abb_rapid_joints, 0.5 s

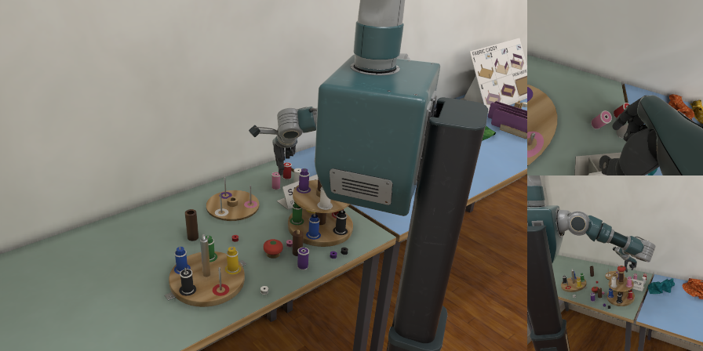R joints -7 66 -16 100 23 -69 89, 423 -493 126, -1 1 -100, 50 -87 -1, 26, tips 15 18 124, 15 76 126, 6 43 74, -10 40 66, -22 39 60. Torso joints 869. Base. Camera -110 793 885, 36 -79 -50, -91 -41 -1
MoveAbsJ [-7.1,66.1,-15.7,99.9,22.7,-68.5,89.2], vmax, fine, tool0;
g_MoveTo 26.2;
Set_thumb [14.5,18.3,124.3];
Set_index [14.9,75.7,125.5];
Set_middle [6.1,43.3,74.3];
Set_ring [-10.0,40.1,65.7];
Set_little [-21.6,39.0,59.5];
Set_torso [868.7];
Set_base [0.0,0.0,0.0];

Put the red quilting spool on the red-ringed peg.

MoveAbsJ [7.5,61.1,-17.6,72.7,26.4,-62.9,79.8], vmax, fine, tool0;
g_MoveTo 26.4;
Set_thumb [14.6,18.1,124.3];
Set_index [14.8,75.5,125.5];
Set_middle [6.0,43.4,74.6];
Set_ring [-10.0,40.6,65.0];
Set_little [-21.4,39.0,59.6];
Set_base [0.0,0.1,0.0];
